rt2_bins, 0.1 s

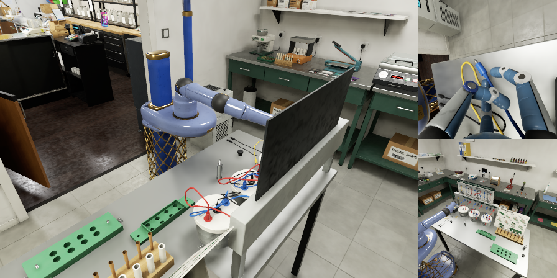R 559 178 15, -43 41 -81, 58 -56 -59, 23, tips 0 28 102, 17 6 145, -12 4 146. Base. Camera 1104 -984 794, -56 65 -51, 75 66 2

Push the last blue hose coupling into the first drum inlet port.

0 128 128 128 128 128 128 204 128 128 128 128 128 128 127 128 127 128 128 128
